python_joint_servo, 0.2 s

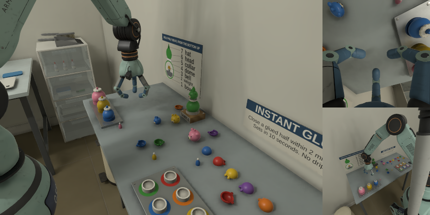R joints -31 25 107 -8 40 -88, 386 243 879, -1 -1 -100, -57 82 0, 48, tips 0 -32 133, 28 16 133, -28 16 132. Torso joints 239. Base. Camera 145 -501 1239, 38 79 -47, 89 -45 -4
arm.servo_j([-0.542, 0.445, 1.867, -0.139, 0.704, -1.532])
arm.gripper.move(0.048)
arm.move_thumb(0.000, -0.032, 0.133)
arm.move_index(0.028, 0.016, 0.133)
arm.move_middle(-0.028, 0.016, 0.132)
torso.move(0.239)
base.move(0.000, 0.000, 0.000)

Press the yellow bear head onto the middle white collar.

arm.servo_j([-0.435, 0.467, 1.844, -0.117, 0.694, -1.628])
